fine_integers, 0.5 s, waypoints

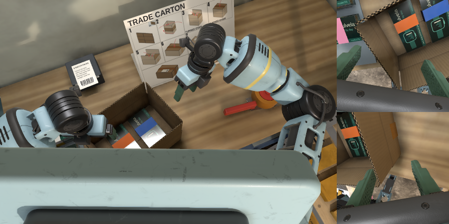R 468 -245 246, -10 30 -95, 30 -90 -32, 60. L 437 56 256, 1 0 -100, -38 -92 0, 101. Base. Camera 181 -77 967, 32 -12 -94, -38 -93 -1
46846,-24528,24554,-27824,-4471,788,5977,43743,5588,25644,30788,-6084,94,10088,0,0,0

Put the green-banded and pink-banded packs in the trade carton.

46826,-24472,24551,-27836,-4471,799,5977,43915,17352,21695,27140,-15937,29,10087,-1,-12,3
